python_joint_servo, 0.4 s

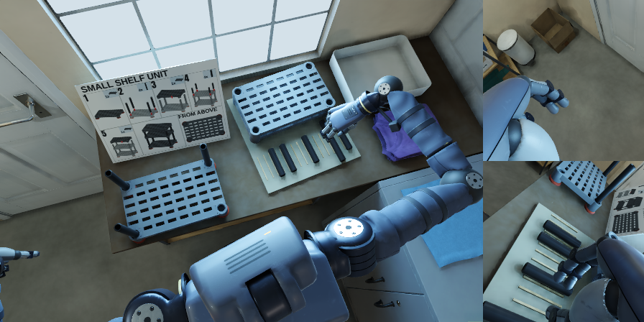R joints 44 85 -46 97 126 -83 -81, 399 -397 1010, -3 6 -100, 1 100 6, 27, tips 15 26 125, 24 68 125, 6 68 126, -10 40 66, -22 39 59. L joints 91 111 -67 122 78 -102 85, 311 539 1136, 7 -24 -97, -25 -95 21, 73, tips 15 -3 124, 24 -90 126, 6 -91 125, -10 -40 67, -21 -39 59. Torso joints 727. Base. Camera 86 25 1976, 32 -10 -94, -32 -95 0
right.servo_j([0.768, 1.477, -0.799, 1.693, 2.204, -1.453, -1.415])
right.gripper.move(0.027)
right.move_thumb(0.015, 0.026, 0.125)
right.move_index(0.024, 0.068, 0.125)
right.move_middle(0.006, 0.068, 0.126)
right.move_ring(-0.010, 0.040, 0.066)
right.move_little(-0.022, 0.039, 0.059)
left.servo_j([1.589, 1.930, -1.169, 2.134, 1.357, -1.784, 1.491])
left.gripper.move(0.073)
left.move_thumb(0.015, -0.003, 0.124)
left.move_index(0.024, -0.090, 0.126)
left.move_middle(0.006, -0.091, 0.125)
left.move_ring(-0.010, -0.040, 0.067)
left.move_little(-0.021, -0.039, 0.059)
torso.move(0.727)
base.move(0.000, 0.000, 0.000)

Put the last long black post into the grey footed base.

right.servo_j([0.664, 1.564, -0.859, 1.717, 2.208, -1.284, -1.687])
right.move_little(-0.021, 0.039, 0.058)
left.servo_j([1.589, 1.929, -1.169, 2.134, 1.356, -1.784, 1.491])
left.gripper.move(0.072)
